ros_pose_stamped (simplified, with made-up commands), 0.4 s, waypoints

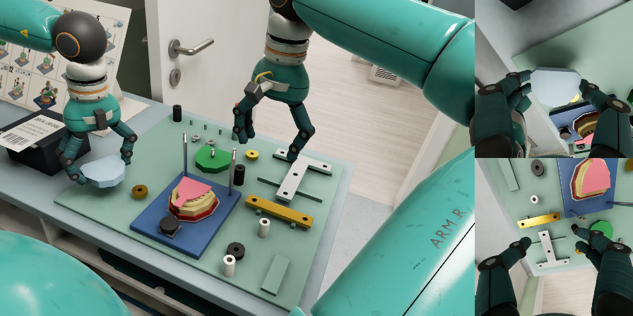R 485 -102 155, 0 1 -100, 17 99 1, 71, tips 0 -45 146, 12 43 147, -12 43 147. L 378 176 64, -1 2 -100, 90 -44 -2, 69, tips 0 45 145, 12 -40 146, -12 -40 147. Base. Camera 24 -224 467, 75 29 -60, 41 -91 8
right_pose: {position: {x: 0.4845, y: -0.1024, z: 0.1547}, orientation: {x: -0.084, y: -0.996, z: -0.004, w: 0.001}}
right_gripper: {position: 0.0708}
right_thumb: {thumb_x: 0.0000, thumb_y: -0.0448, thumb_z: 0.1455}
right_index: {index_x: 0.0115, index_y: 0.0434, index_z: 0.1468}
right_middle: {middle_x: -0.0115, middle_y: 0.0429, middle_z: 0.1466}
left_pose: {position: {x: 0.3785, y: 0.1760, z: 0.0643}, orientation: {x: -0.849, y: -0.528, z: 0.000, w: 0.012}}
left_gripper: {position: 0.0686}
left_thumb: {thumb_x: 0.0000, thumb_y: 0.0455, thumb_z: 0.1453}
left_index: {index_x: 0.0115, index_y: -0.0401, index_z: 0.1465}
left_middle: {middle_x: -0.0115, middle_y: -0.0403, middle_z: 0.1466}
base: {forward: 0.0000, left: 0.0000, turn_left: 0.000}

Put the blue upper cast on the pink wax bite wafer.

right_pose: {position: {x: 0.5180, y: -0.1568, z: 0.1141}, orientation: {x: -0.132, y: -0.991, z: 0.003, w: 0.003}}
right_thumb: {thumb_x: 0.0000, thumb_y: -0.0451, thumb_z: 0.1455}
right_index: {index_x: 0.0115, index_y: 0.0437, index_z: 0.1468}
right_middle: {middle_x: -0.0115, middle_y: 0.0431, middle_z: 0.1467}
left_pose: {position: {x: 0.3984, y: 0.0829, z: 0.1027}, orientation: {x: -0.968, y: -0.250, z: -0.002, w: 0.015}}
left_gripper: {position: 0.0540}
left_thumb: {thumb_x: 0.0000, thumb_y: 0.0271, thumb_z: 0.1433}
left_index: {index_x: 0.0115, index_y: -0.0254, index_z: 0.1446}
left_middle: {middle_x: -0.0115, middle_y: -0.0265, middle_z: 0.1447}
base: {forward: -0.0001, left: 0.0000, turn_left: 0.000}
